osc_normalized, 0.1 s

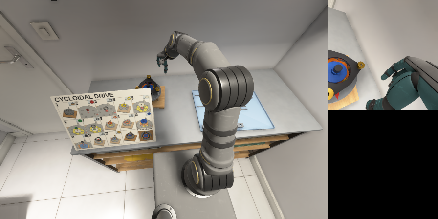R 577 103 230, -1 0 -100, 89 45 -1, 30, tips 13 10 105, 13 69 105, 6 37 62. Base. Head -6 57. Camera 10 152 690, 55 -6 -83, -10 -99 0

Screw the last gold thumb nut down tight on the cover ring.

done
